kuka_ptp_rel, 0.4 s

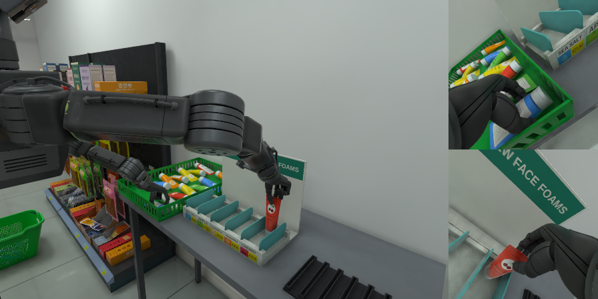R joints 92 57 -119 83 60 -32 53, 616 -360 158, 4 0 -100, 100 -5 4, 14, tips 12 26 105, 20 52 106, 5 53 106, -8 34 54, -18 33 48. L joints 41 35 -82 106 13 -66 84, 447 62 26, -5 -13 -99, -100 1 5, 33, tips 12 -16 104, 20 -61 105, 6 -63 105, -8 -34 51, -18 -34 46. Torso joints 828. Base. Camera -7 -740 535, 69 67 -28, 70 -71 1

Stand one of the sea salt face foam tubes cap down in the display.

R: PTP_REL {A1 5.52, A2 4.09, A3 0.44, A4 7.00, A5 2.73, A6 -3.78, A7 -4.79}
R: GRIP(31.5)
R: SET_thumb({thumb_x 0.0, thumb_y -7.0, thumb_z 0.0})
R: SET_index({index_x 0.0, index_y 7.0, index_z 0.0})
R: SET_middle({middle_x 0.0, middle_y 7.5, middle_z 0.0})
R: SET_ring({ring_x 0.1, ring_y 0.0, ring_z 1.0})
R: SET_little({little_x -0.5, little_y 0.1, little_z 1.3})
L: PTP_REL {A1 4.55, A2 2.59, A3 1.29, A4 7.50, A5 5.26, A6 -5.68, A7 -1.00}
L: GRIP(18.6)
L: SET_ring({ring_x 0.0, ring_y 0.1, ring_z -1.0})
L: SET_little({little_x -0.1, little_y -0.6, little_z -1.1})
